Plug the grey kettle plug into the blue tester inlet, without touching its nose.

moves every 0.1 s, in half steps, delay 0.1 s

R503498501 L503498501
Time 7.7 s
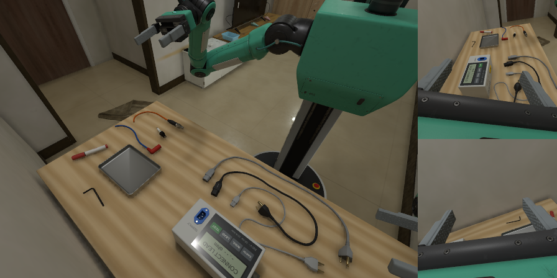C547 R462551383438523425428522566110e495613481 L576585275416524548554537576110e667631305

R507502502497500493500
R513508501495500481500
R521514498491502467500
R526520496489504455500
R532526494488506447500
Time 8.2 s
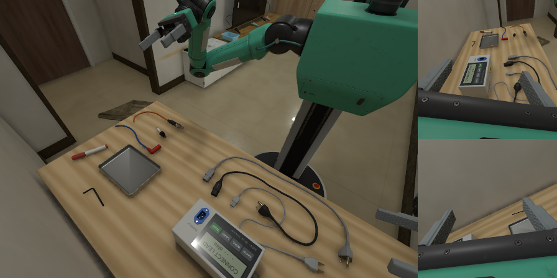C547 R465554383442530424434537565110e495613480 L576585275416524548554536576110e667631305

R536528493488508442500
R536530493490512442500
R535532491494516440500
R536534488495518442500
R535534486496522444500
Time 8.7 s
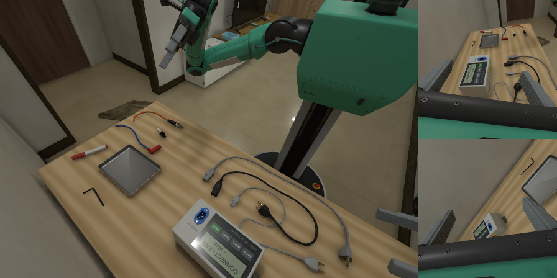C547 R473563381455551427470569566110e491609477 L576585275416524548554536576110e667631305

R537536484498524445500
R537536484500528444500
R537538484499530447500
R538540481500534451500e482472492
R537544479501538452500
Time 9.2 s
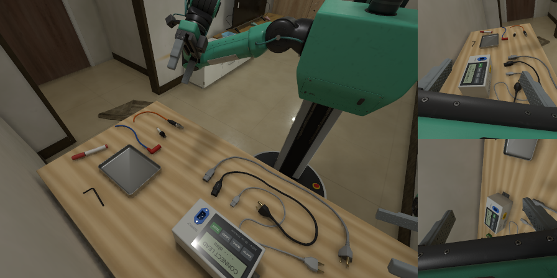C547 R482573376467569435523572565110e486602476 L576585275416524548554536576110e667631305

R536546477501540452500
R536550477502540456500
R537552475503544458500
R537556475500546461500e487498466
R535558474499548464486e489504466
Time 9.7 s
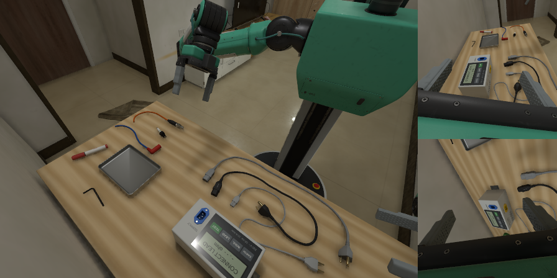C547 R491587370475582449572551547110e482594473 L576585275416524548554536576110e667631305

R535564474500548466500e493512464
R533566474499550470477e500534455
R535574474496550472500e505538457
R532578473494550474487e507538467
R530580473493550477500e515552466
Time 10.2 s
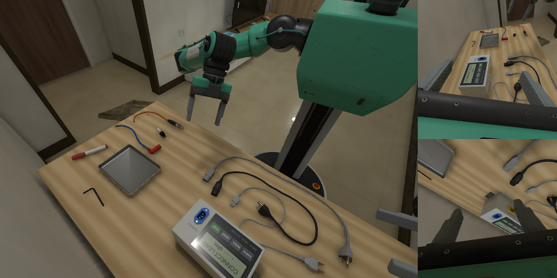C547 R499606363478588458596528507072e481599463 L576585275416524548554536576110e667631305

R529584476492550479486e528572466
R529590476488550481500e536578477
R527594477486550482500
R524590480485544484500
R520582486487538488500
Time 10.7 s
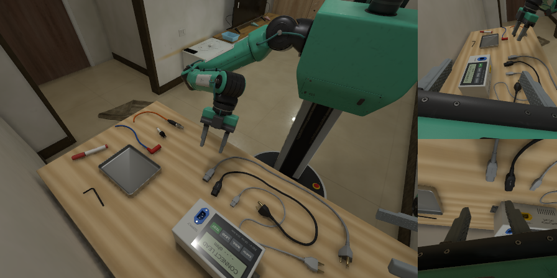C547 R506630356475589461592509462056e488616457 L576585275416524548554536576110e667631305

R515568490488530492500
R512548491490522495500
R509528495495512498500
R504510499497504499500
hold
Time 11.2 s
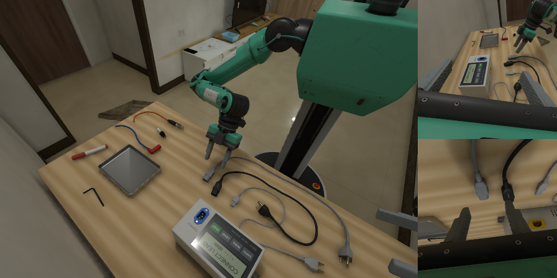C547 R509644354472587459582500443056e497628459 L576585275416524548554536576110e667631305

hold
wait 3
R503496503
hold
hold
R500502500500500500494
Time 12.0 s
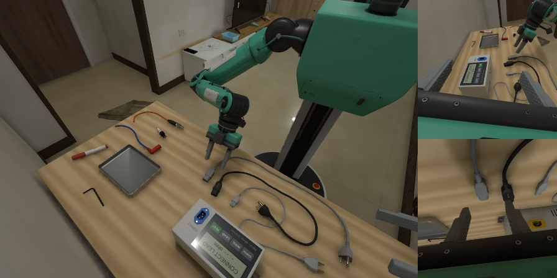C547 R509644354472587459582500443056e498628459 L576585275416524548554536576110e667631305

R496520500
R492538501500502500492
R491546499
R493544498500502500500
R493540498500502500500
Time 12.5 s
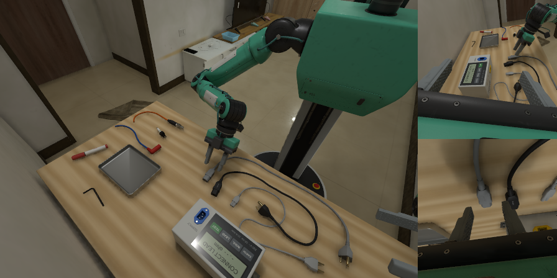C547 R507652354472587459582500442046e500629462 L576585275416524548554536576110e667631305

R495532498
R497522499
R499512498
R500506500
hold
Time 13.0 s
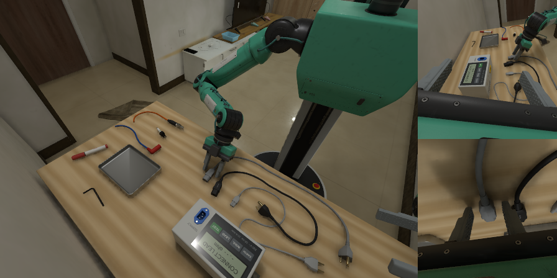C547 R506659353471587460581500442046e501630464 L576585275416524548554536576110e667631305

hold
R503496501500500500460
R503498501500500500460
R503498501500500500464
hold
